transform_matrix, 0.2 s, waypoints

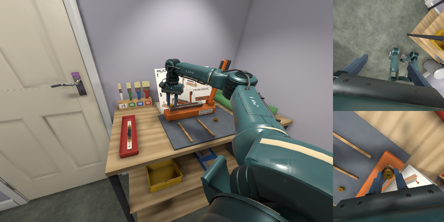R 503 -472 102, 0 0 -100, 92 40 0, 31. L 309 279 220, 0 0 -100, 0 -100 0, 110. Base. Head -42 29. Camera 97 -61 384, 65 -58 -49, -67 -74 0
right matrix: -0.401 0.916 -0.003 0.503 0.916 0.401 0.000 -0.472 0.002 -0.003 -1.000 0.102; gripper: 0.031
left matrix: 1.000 -0.001 0.000 0.309 -0.001 -1.000 0.000 0.279 0.000 0.000 -1.000 0.220; gripper: 0.110
base: 0.000 0.000 0.000
head: -0.736 0.514

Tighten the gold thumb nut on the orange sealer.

right matrix: -0.790 0.613 -0.003 0.503 0.613 0.790 -0.001 -0.472 0.002 -0.003 -1.000 0.103
left matrix: 1.000 0.000 -0.001 0.309 0.000 -1.000 0.000 0.279 -0.001 0.000 -1.000 0.220
